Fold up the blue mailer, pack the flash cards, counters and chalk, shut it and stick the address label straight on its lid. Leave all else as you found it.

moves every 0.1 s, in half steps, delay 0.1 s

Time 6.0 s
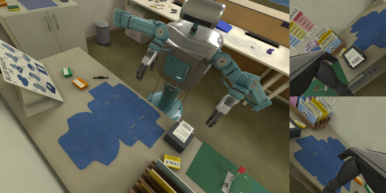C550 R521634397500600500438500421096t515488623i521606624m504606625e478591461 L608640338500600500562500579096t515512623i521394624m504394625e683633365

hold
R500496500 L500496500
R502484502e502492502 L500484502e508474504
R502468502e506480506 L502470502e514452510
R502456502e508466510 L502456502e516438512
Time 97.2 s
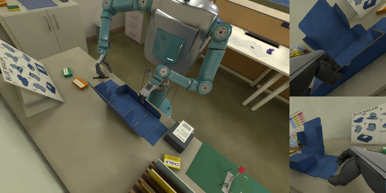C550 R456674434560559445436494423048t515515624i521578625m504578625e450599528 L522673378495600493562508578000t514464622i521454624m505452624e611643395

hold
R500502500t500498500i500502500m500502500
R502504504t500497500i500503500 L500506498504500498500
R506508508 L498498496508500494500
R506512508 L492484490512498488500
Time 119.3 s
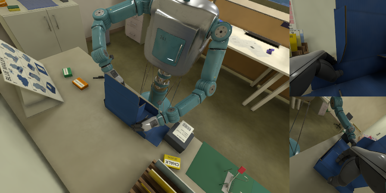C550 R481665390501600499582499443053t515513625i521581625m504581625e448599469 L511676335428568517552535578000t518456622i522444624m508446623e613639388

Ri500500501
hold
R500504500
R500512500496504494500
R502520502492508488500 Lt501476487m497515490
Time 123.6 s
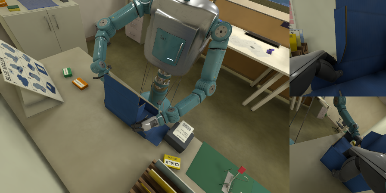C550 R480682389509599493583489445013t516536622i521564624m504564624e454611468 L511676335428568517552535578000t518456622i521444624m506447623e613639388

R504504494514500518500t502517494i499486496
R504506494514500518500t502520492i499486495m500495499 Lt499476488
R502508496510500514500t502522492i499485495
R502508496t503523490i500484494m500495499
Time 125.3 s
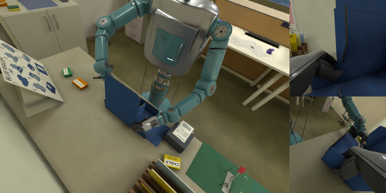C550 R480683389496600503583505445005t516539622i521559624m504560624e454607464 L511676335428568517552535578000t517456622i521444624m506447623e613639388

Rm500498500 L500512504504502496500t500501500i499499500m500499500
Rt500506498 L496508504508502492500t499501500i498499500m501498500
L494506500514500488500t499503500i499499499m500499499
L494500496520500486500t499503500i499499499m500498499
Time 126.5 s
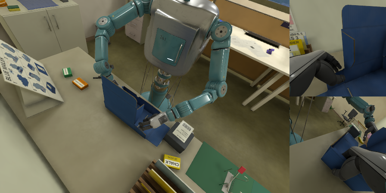C550 R479683389496600503583505445005t516539623i521559625m504559625e454607464 L524663336442578522560523577022t515471625i521435625m505435625e627634382

L526478581472520487500i500504500
L490486584474524491500t500495500i500504500m500504500
L456492585476528492500t500496500i500504500m500505500
L434496583480530494500t500495500i500505500m500505500
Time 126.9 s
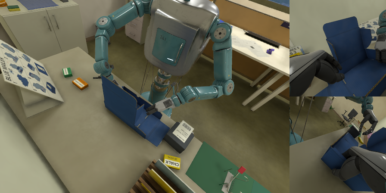C550 R480683389496600503583505445005t516539623i521559625m504559625e454607464 L529658353451587512572532562011t516465625i521439625m504440625e637634388

L424498580482532496500t500495500i500505500m500505500
L422500580480532496500t499495500i500505500m500505500
L422500580480530496500t499495500i500505500m500505500
L422498580482530498500t500498499m500501500
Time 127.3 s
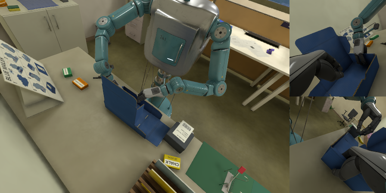C550 R480683389496600503583505445005t516539623i521559625m504559625e454607464 L515658370457590508584537539000t515460625i521445625m504446625e626638388

L422498578482532498500t501486495i499508497m500504498
L424498578480532496500t503473487i498517491m500508495
L426498578480530496500t505465481i498523488m501511494
L431498571484526496500t504474487i498517491m501508496
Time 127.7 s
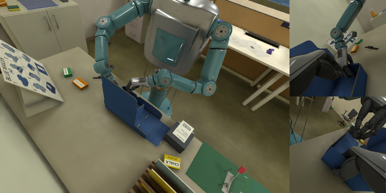C550 R480683389496600503583505445005t516539623i521559625m504559625e454607464 L498658386460592504591539514000t514455623i521448625m504449624e610639388

L447498555488520498500t503484492i499511495m500505498
L473500529492512500500t502493496i500506497m498502499
L492500508498504500500t500501499i500501500m498499500
Lt500503500i499499501m499498501
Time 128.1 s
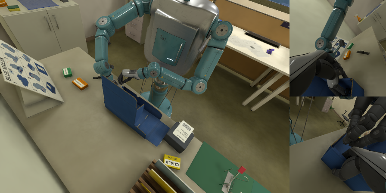C550 R479683389496600503583505445005t516539622i521559625m504559625e454607464 L488657398462593501593538497000t514453622i523448625m504449625e598638389

hold
L500506498i500501500m500499501
Rt499506499i500496499m500499499 L500520496i500501499
L502530496m501501500
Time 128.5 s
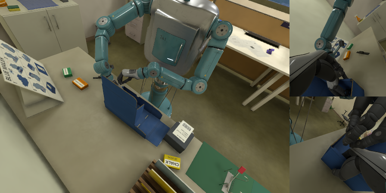C550 R480683389496600503583505445005t516539623i521559625m504559625e454607464 L488657398463593501593537497000t514456623i522447626m503447625e598638389

L502530498t501499500
L500526498i499501500
L500522498t501498500m500501499
L502520500500500498500m500501499
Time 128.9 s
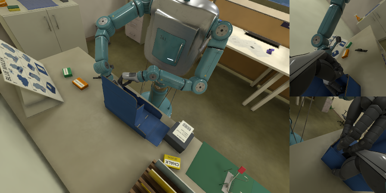C550 R480683389496600503583505445006t516538623i521559625m504559624e454607464 L488663397463593501593537497000t514456623i522447625m504448626e599638390

L506518498500500496500
L504514498500500496500t501495499i500504499m501502499
Rt500507498i500495499m500498500 Lt503482492i499514493m501507496
L502512498t505469482i497524487m501513493
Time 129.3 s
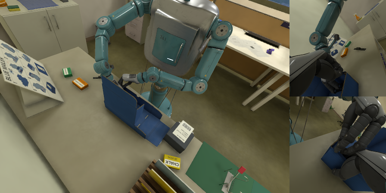C550 R479683389496600503583505445006t515539623i521559625m504559624e454607464 L488666397463593501593537496000t514454623i522446626m504447625e600639390

Lt506467480i496525486m501514493
Lm501512493
Lt506474486i497520490m502510495
Lt506478488i498517491m503507496
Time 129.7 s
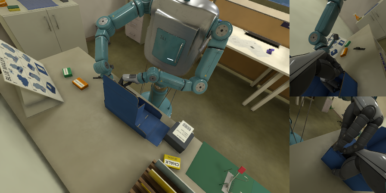C550 R479683389496600503583505445005t515538623i521559625m504559625e454607463 L489666398464593501593536496000t512450621i522449624m502450624e600639390

L500496496500498498500t506482491i498514493m502505497
L502464494500496496500t504502499i500498499m501493500
R496504504 L504442496502490496500t503529504i501481502m500478502
R490502510 L506452498502476492500t503538504i500469501m499466501
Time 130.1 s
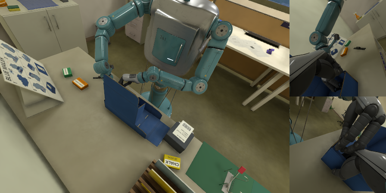C550 R479683389496600503583505445005t516538623i521559625m504559625e454607464 L489664397465594501594535498000t513449621i520448625m503448625e599638389

R480502520e486492516 L504476504502466488500t502541504i501473501m500471501
R469502535 L492486514502462486500t500525500i500479499m501480499
R457502547 L479488526502464488500m502484499
R445502557 L463492545502474492500m501492499e439498547
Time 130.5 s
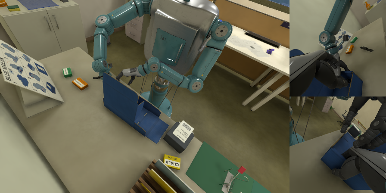C550 R476683393496600503583505445005t515539623i521559626m504559625e451606467 L490656398472596496594528518057t515489625i522418626m503416626e594641396

R439502563t501508497i499494498m500496499 L453494555502482494500m500499500e435484527
R437504563 L449494555502484494500m500504500e432474511
R443504561 L453494551502486494500e436468505
R447502555 L463496543500488496500m500502500e446470503
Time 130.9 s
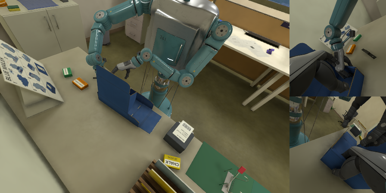C550 R464683405496600503583505445005t515539623i521559625m504559625e447604479 L481655408479597494592522534067t515494624i521413625m504410625e581638402

R457502545 L477496528502488498500e464476499
R469504531 L496498510502490498500e484486492
R482502518t501505499i500496499m500498499 L512498494504492498500e500492484
R492500508t500501500i500499500m500499500 L524500482504492498500e511494470
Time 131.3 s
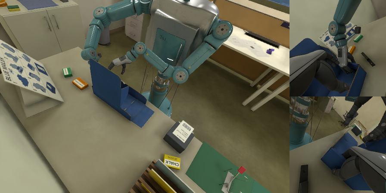C550 R455683415496600503583505445005t515539623i521559625m504559625e444603487 L476654414482598493589520542067t515494624i521413625m504412625e572633402

R498498502t500499500i500501500m500501500 L530498475502492500500e517492460
R500494500t500499500i500502500m500502500 L533500473502494500500e525490451
R500490500t500498500i500502500m500503500 L533500471e529492453
R500490498t500498500i500503500m500503500 L533502469504500502500e535498463
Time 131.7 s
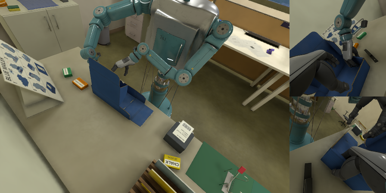C550 R454682416495600503583506445008t515537624i521560626m504560625e444602488 L482654410482598494586519547067t515494624i521413625m504412625e576632395

R502484500498502498500t500491500i500507500m500507500 L535502471
R510464508496508494500t500488501i500510500m500509500 L535502471504500502500
R516448512496516492500t500489501i500508500m500508500 L533502471
R514446510496524494500 L533502469502500502500
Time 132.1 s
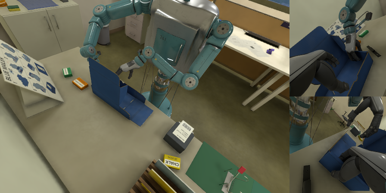C550 R455678417497600502582503443022t515530624i521567626m504567625e443600491 L489654403481598496586519547067t515494624i521413625m504412625e584632388

R512452506498528498500t500496500 L535502469502500502500
R510458502498530498500 L535502471504500502500
R510460502500532498500 L533502471
R508460502500532498500 L533502469502500502500e542506489
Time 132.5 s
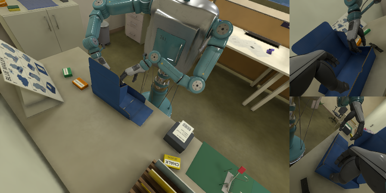C550 R458667418500600500569500428033t515523624i521571626m504571625e441595500 L496654397479598498586519548067t515494624i521413625m504412625e593633384

R510466500500532500500t500501500i500498500m500499500e494470522 L533502469502500502500
R512482500498530500500t500506499i500496499m500498499e498482518 L533502469502500502500
R516494500498530500500t500502500i500498500m500499500e500490518 L531500469504500502500
R518502502498532500500t500502500i500498500 L531502467504500502500
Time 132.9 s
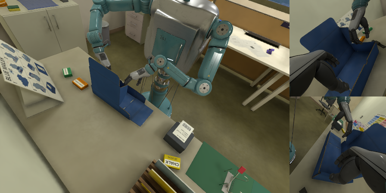C550 R460660418500600499551500414031t515524624i521570625m504571625e441590505 L503655391478598500586519548067t515494624i521413625m504412625e602633381

R520500500496534500500t500504500i500497500m500498500 L529502465
R522500500496534498500t500501500i500499500m500497500 L525502461502500502500
R522500502496536498500t500503499i500497499m500498499 L521502462504500502500
R522498500496536500500t500499500i500501500m500499500 L519504460504500502500
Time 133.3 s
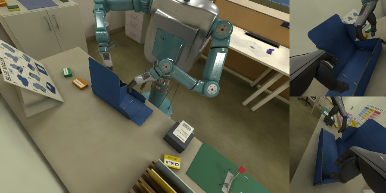C550 R464661418499600497529498404025t515527624i521567625m504569625e441590508 L509655384477597502585520548067t515494624i521413625m504412625e611632378

R522498500496536500500 L517504460504500502500
R522500498496536500500 L515504460
R520500498496536500500 L513502462502500502500
R520498500496536500500 L513502464504500502500
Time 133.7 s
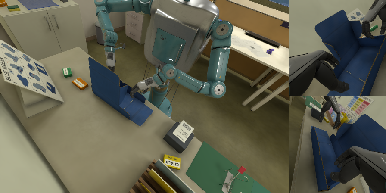C550 R468660418498600495504495400025t515527624i521567625m504568625e442594509 L513656375475597505585519549067t515494624i521413625m504412625e617629375

R520498500494536498500 L511502466
R522498500494536498500 L509502466
R520500500496536500500e506528476 L509502470502500500500
R520500498496536500500
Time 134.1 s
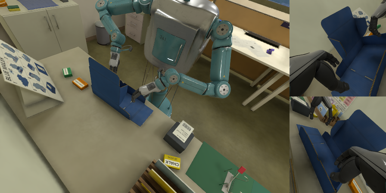C550 R473660418497600492478492403026t515527624i521568625m504568625e444599508 L515656368475596506585519549067t515494624i521413625m504412625e621626373

R520498498496536500500
R520498500498532500500
R514498500498524500500 L500500500
R508500500
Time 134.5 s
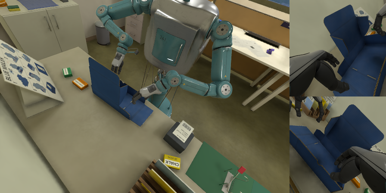C550 R477660417495599491454489412026t515527624i521568625m504568625e445606501 L516656366475596507585519549067t515494624i521413625m504412625e622626372

R502502500500504500500
hold
hold
R498518502500498500500 L496502496500500502500
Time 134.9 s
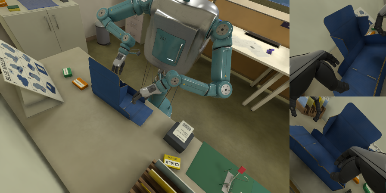C550 R478660417494599490449489415026t515527624i521568625m504568625e446608500 L516656366474596507585519549067t515494624i521413625m504412625e622626372

R498536502t501506499i500496499m500498500 L494504492502498502500
R498544504500498500500t500501500i500498500 L492506488
R498542502500498500500t501506499i500496499m500498499 L492506488500496502500
R498542502500498500500t501514496i500491498m500495498 L492506488500496502500
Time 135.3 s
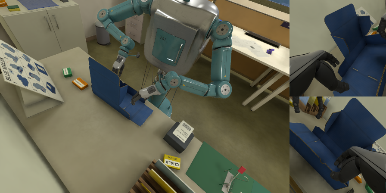C550 R477666418494599490450489414021t515530624i521565625m504566625e447610501 L515657364474596508584519550067t515494624i521413625m504412625e621626372

R498538502500498500500t500502500i500499500m500499500 L494506490
R498522502500498500500t501511497i500493498m500496499 L492504488502496502500
Rt499495503i500501502m500498502 L492506488
Rt499498502i500499501m500497501 L492508486500496502500
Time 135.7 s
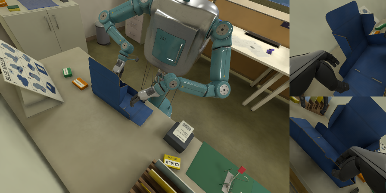C550 R477673418495599490451489413011t516536622i521561624m504564624e449612502 L513658362472596508583520552067t515494624i521413625m504412625e620626373

R500500500t499497502i500500501m500497501 L490508484500496502500
Rt500502501i500496500m500495500 L490508484502494502500
Rt500504500m500495500 L488506484502494502500
R498500498502500500500t500504500i500496500m500495500 L490508484502496502500
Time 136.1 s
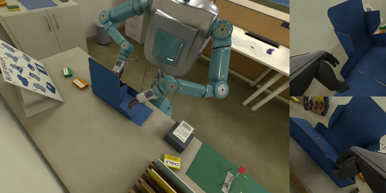C550 R477673418495599490451489413009t515535624i521559625m504559625e449612502 L511659359471595508581520555067t515494624i521413625m504412625e618627373

Rt500505500i500496500m500495500 L490508484500496502500
R498500498502500498500t500504500i500496500m500495500 L490506484500496502500
R500502498502500498500t500501500i500498500m500497500 L492506486500496502500
R498504498t502516493i499490496m500495497 L492506488502496502500e494496498
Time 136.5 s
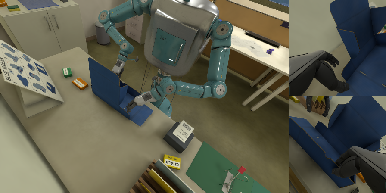C550 R477673418495600492451490413000t515539625i521555626m504554626e449612502 L509661356469595508579521558067t515494624i521413625m504412625e615628373

R500506498502500500500t504531484i499481490m501491494 L492506488502496502500
R500508500t505539477i499476486m501489492 L492504488500496502500
R500510500t505536478m501489493 L494506488
R500514502t505536479i500476487m500488494 L492506490502498502500
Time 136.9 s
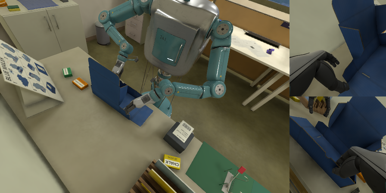C550 R477674418495600493451491413000t515542624i519553625m505552624e449612501 L507662353468594507577522560067t515494624i521413625m504412625e614627373

R502520502 L492504490502496502500
R502520504 L494502492
L498502496
hold
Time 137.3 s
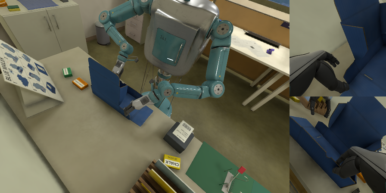C550 R477674417495600491451490413000t515542623i521554625m501552624e449613501 L506663351467594508575522562067t515494624i521413625m504412625e612628374

hold
R500522504 L498506498
L498516500
L492540506
L490562514
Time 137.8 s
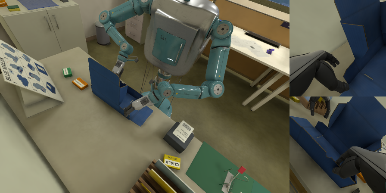C550 R477674417495600491451490413000t515542623i521553625m501552624e449613501 L506664351467594507575522562067t515494624i521413625m504412625e612628374

L505562530
L523548548
L525528569
L518514586498498502500
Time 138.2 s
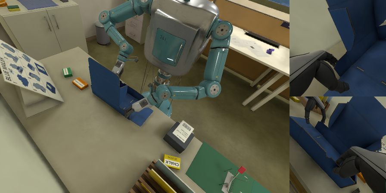C550 R477674417495600491451490413000t515542623i521553625m501552624e449613501 L507676357467594507575522562067t515494624i521412625m504412625e614633380

L494510586494496508500i500502500
L472512577490496514500e489542568
Re500500496 L447514561488496516500i500503500e465536567
L431512545490496514500e445526561
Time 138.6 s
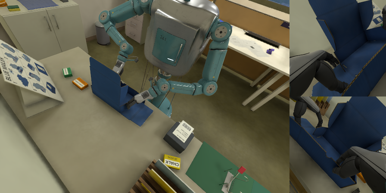C550 R477674417495600491451490413000t515542623i521553625m501552624e449613501 L507678374461592503572529563067t515494624i521412625m504412625e616642393

L424508524494496508500e433512537
L432506503e436500513
L458504495e460496501
L490504496e490498498
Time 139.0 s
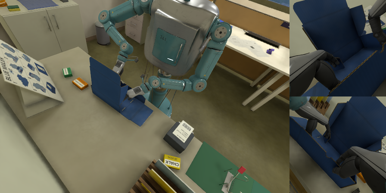C550 R477674417495599491451490413000t515542623i521554625m501552624e448612501 L492680380455589497568536563066t515494624i521414625m504413625e604645401

L530502499502502498500i500499500e530502493
L562498497504502494500
L570492485510504486500
L563484471516508478500
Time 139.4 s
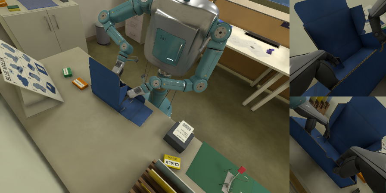C550 R476674417495599491451490413000t515542623i521554625m501552624e448612501 L497680380457590499570534563065t515493625i521414625m504413625e608645400

L559472457514508480500
L559458449512506486500
L553434457514504486500e535450431
L548418479516504484500e525450435
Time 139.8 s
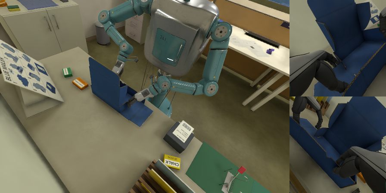C550 R476674417495599491451490413000t515542623i521554625m501552624e448612501 L511674373469595509576519562066t515493625i521413625m504413625e617638387

L553438525516502488500
L559470565516498492500
L564490587516496496500
L560498591514494498500
